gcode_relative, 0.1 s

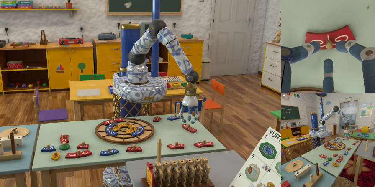R 444 213 803, 0 0 -100, 91 -42 0, 32, tips 0 -24 146, 21 12 147, -21 12 147. Base. Camera 1965 -417 1480, -93 21 -31, 22 98 1

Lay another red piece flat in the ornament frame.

G91 G1 X0.1 Y0.3 Z-2.3 A0.0 B0.0 C0.0 S29.5
M100 (thumb) 0.0 2.0 0.0
M100 (index) -2.6 -1.5 0.0
M100 (middle) 1.5 -1.1 0.0
